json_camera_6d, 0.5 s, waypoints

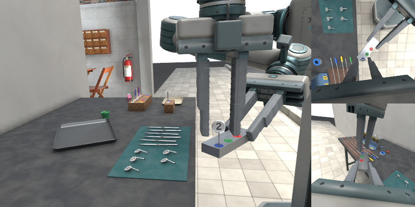R 162 50 436, -66 59 -47, -66 -15 74, 36. L 103 37 369, 5 97 25, 100 -4 -6, 36. Camera 322, -4 -97 -24
{"right": {"position": [0.162, 0.050, 0.436], "rotation": [-0.364, -0.795, -0.486, -0.656, -0.152, 0.740], "gripper": 0.036}, "left": {"position": [0.103, 0.037, 0.369], "rotation": [0.044, -0.248, 0.968, 0.998, -0.038, -0.055], "gripper": 0.036}}

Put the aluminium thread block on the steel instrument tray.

{"right": {"position": [0.162, 0.049, 0.436], "rotation": [-0.362, -0.796, -0.485, -0.656, -0.152, 0.739], "gripper": 0.026}, "left": {"position": [0.103, 0.037, 0.369], "rotation": [-0.920, -0.048, 0.388, 0.388, -0.247, 0.888], "gripper": 0.036}}
